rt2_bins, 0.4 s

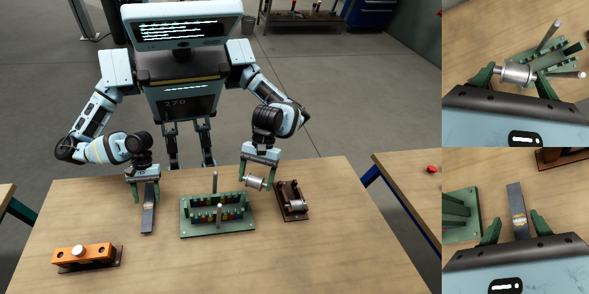R 504 -209 68, 60 -6 -80, -11 -99 0, 62. L 597 148 200, 49 -23 -84, -65 -74 -17, 82. Base. Camera 919 -72 797, -62 19 -76, 25 97 4

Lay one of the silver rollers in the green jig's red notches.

0 128 128 128 128 128 128 112 130 60 149 146 138 75 89 128 128 128
